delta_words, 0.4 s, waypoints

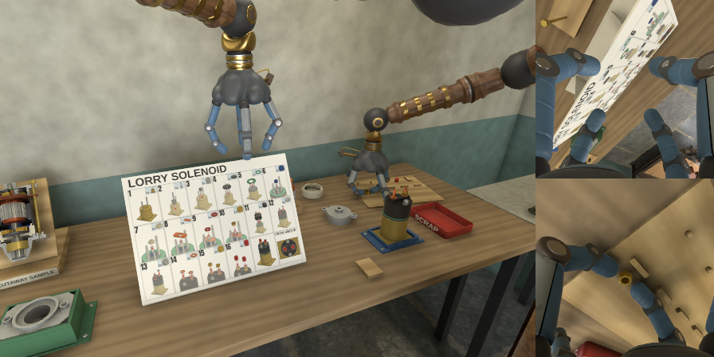R 360 558 1015, 0 100 0, 97 0 25, 27, tips 0 -23 163, 146 0 157, 0 23 163, -144 0 160. L -63 250 713, 0 100 0, 99 0 16, 83, tips 0 51 179, 52 0 179, 0 -51 178, -52 0 179. Base. Camera 569, -1 43 90, 100 3 0

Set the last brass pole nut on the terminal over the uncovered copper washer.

R down 1 away 1 tipaway 0 close 8t500505500i499500500m500495500r498500498 L right 0 open 1i499500500m500500500r500500500 B500500500
